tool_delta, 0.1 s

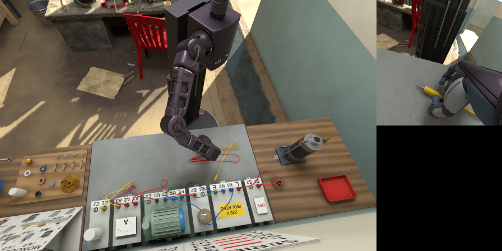R 90 1012 398, -36 93 6, 17 0 99, 14, tips 14 21 90, 14 58 91, 5 36 62, -9 34 55, -18 33 50. Base. Camera 1026, 3 89 46, 100 -3 0

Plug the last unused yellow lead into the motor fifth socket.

R502500513500501501498t500499500i500496500m500500499r500500500l500500500 B500500500
